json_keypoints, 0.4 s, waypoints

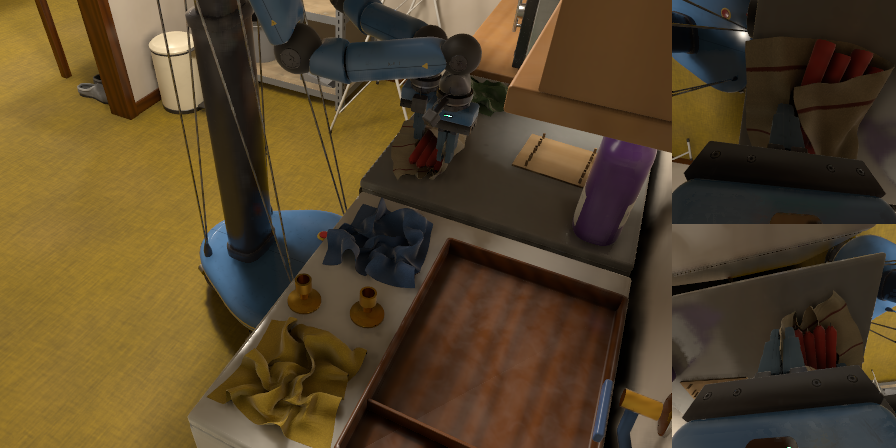R 526 -128 926, 0 0 -100, -100 1 0, 7. L 422 6 874, 0 1 -100, 100 9 0, 0. Base. Camera 757 -1108 1610, -33 66 -67, 89 45 0
{"right": {"points": [525.3, -128.9, 1046.4, 539.2, -128.5, 926.5, 512.4, -128.2, 926.3]}, "left": {"points": [422.7, 5.7, 994.2, 432.4, 7.3, 874.2, 412.5, 5.4, 874.2]}, "base": [0.0, 0.0, 0.000]}

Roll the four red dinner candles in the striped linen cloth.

{"right": {"points": [535.1, -129.5, 1047.3, 547.7, -129.2, 927.4, 523.5, -128.9, 927.3]}, "left": {"points": [429.9, 6.3, 993.7, 439.7, 7.8, 873.7, 419.8, 6.0, 873.7]}, "base": [0.0, 0.1, 0.000]}
